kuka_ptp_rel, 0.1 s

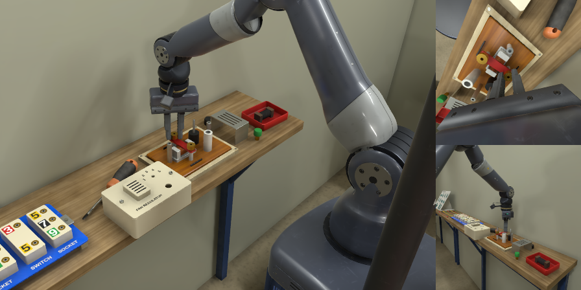R joints -11 47 77 0 56 40, 560 101 67, 1 0 -100, 48 88 0, 17. Torso joints 524. Base. Camera -242 671 720, 61 -55 -57, -64 -76 4

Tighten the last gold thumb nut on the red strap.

PTP_REL {A1 0.07, A2 0.00, A3 0.00, A4 0.18, A5 -0.01, A6 12.42}
GRIP(0.0)
